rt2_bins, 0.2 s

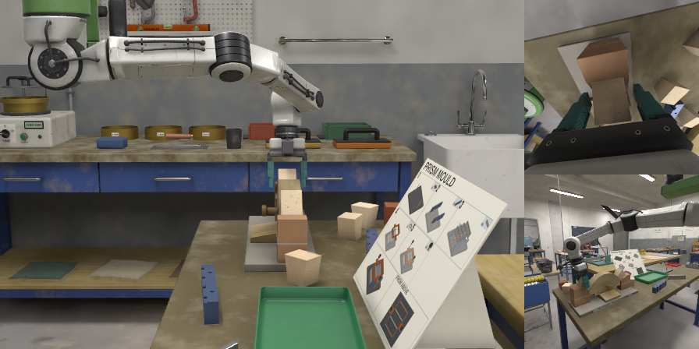R 874 211 948, -3 -21 -98, 99 -14 0, 76. Base. Camera 578 -1455 1287, 13 97 -18, 99 -14 0

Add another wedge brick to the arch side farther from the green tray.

0 128 129 134 128 128 128 83 128 128 128
